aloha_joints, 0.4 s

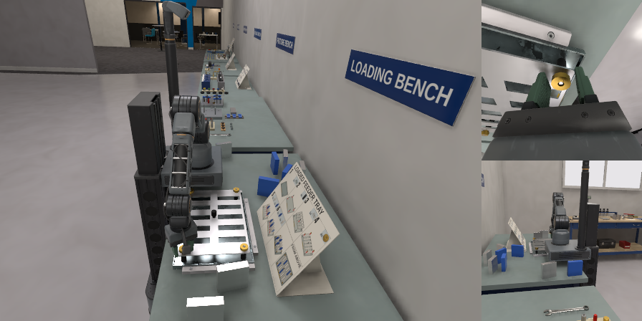R joints 93 47 93 0 40 150, 32 -496 66, 0 0 -100, -89 -45 0, 43. Torso joints 589. Base. Camera 148 -1170 779, 10 88 -47, 100 -8 4
[1.627, 0.821, 1.628, 0.002, 0.692, 2.617, 0.46, 0.589, 0.000, 0.000, 0.000]

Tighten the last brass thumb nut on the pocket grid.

[1.624, 0.823, 1.625, 0.002, 0.694, 1.996, 0.46, 0.589, 0.000, 0.000, 0.000]
